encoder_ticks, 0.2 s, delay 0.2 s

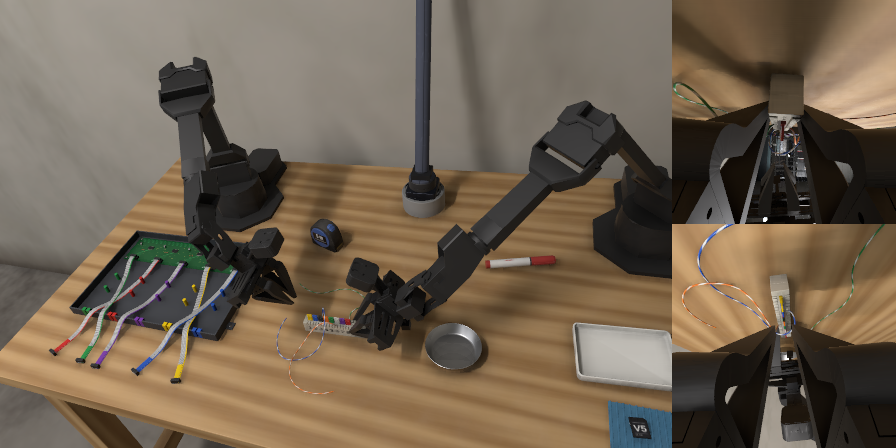R joints 26 16 104 45 55 -89, 406 -168 89, -7 61 -79, -100 -2 7, 14. L joints 48 41 82 65 32 -88, 399 -53 23, 4 -76 -64, 100 6 0, 19. Camera 956 229 795, -69 -34 -64, -31 94 -16
2345,2234,3227,2561,2675,1034,14,2595,2514,2976,2788,2411,1042,19

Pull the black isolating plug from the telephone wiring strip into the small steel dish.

2373,2258,3237,2586,2621,1004,14,2594,2515,2976,2792,2411,1036,9
